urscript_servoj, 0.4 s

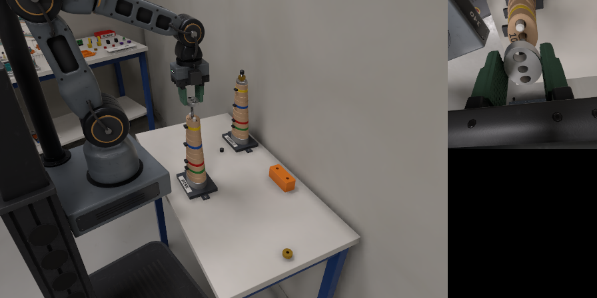R joints 11 -20 135 0 66 91, 302 -48 321, 0 0 -100, 98 -21 0, 37. Torso joints 476. Base. Camera -155 -781 723, 51 65 -56, 79 -62 0
servoj([0.1980, -0.3550, 2.3536, 0.0042, 1.1441, 1.5817])
rq_move(155)
set_torso([0.476])
set_base([0.000, 0.000, 0.0000])

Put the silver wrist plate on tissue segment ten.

servoj([0.1931, -0.3491, 2.3648, 0.0043, 1.1270, 1.5865])
rq_move(157)
